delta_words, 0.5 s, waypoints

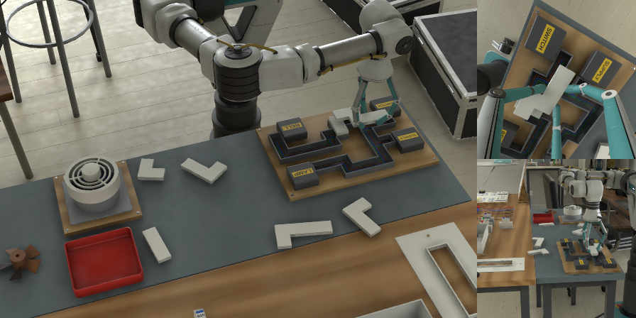R 284 1307 1469, -1 100 0, 26 0 -97, 38, tips 0 -28 199, 20 12 199, -21 13 200. Camera 1372, -2 70 72, 100 3 0

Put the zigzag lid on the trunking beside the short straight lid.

R right 25 down 10 away 20 ccw 3 tipright 1 close 15t500507499i497494498m502495499
